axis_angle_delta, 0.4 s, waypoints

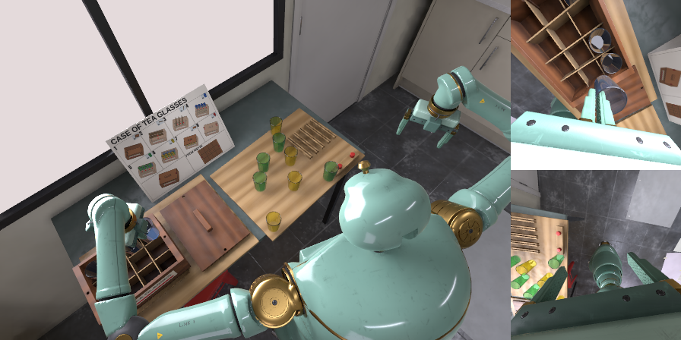R 341 -361 317, 1 1 -100, -74 -67 -1, 110. L 402 530 212, 7 -4 -100, 90 -44 8, 5. Base. Camera -18 280 1066, 50 -15 -85, -35 -93 -5

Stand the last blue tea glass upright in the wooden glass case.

right position: 0.0 0.0 0.0
left position: -0.6 14.9 -1.4; rotation: 0.01 -0.01 1.00 14.6; gripper: 0.0
